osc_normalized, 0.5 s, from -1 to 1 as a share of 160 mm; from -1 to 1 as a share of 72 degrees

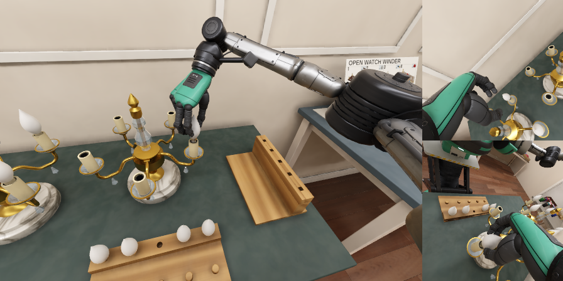R 515 -76 255, 2 1 -100, -64 77 0, 27, tips 15 25 124, 24 67 125, 7 68 125, -10 42 56, -22 42 51. L 537 330 461, -1 -1 -100, -98 20 1, 35, tips 15 -22 125, 23 -72 126, 7 -72 125, -10 -40 66, -22 -39 59. Base. Head -14 32. Camera 154 -21 520, 73 -21 -65, -24 -97 4

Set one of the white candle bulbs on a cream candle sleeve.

[-0.009, 0.003, -0.002, 0.003, 0.018, -0.704, 0.73, 0.000, 0.000, 0.000, 0.000, 0.000, 0.000, 0.000, 0.000, 0.000, 0.000, 0.000, 0.000, 0.000, 0.000, 0.000, 0.000, 0.000, 0.000, 0.000, 0.000, 0.000, 0.28, 0.000, 0.000, 0.000, 0.000, 0.000, 0.000, 0.000, 0.000, 0.000, 0.000, 0.000, 0.000, 0.000, 0.000, 0.000, 0.000, 0.000, 0.000, 0.000, 0.000]
